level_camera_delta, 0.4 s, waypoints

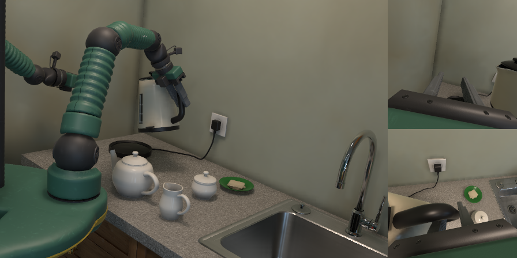R 5 389 1644, 51 83 25, 71 -24 -66, 28. L -357 383 1796, 61 17 78, 79 0 -62, 47. Base. Camera 1589, 3 28 96, 99 -12 0

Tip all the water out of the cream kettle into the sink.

R544483403499515501472 L499499499499500499500 B500500500
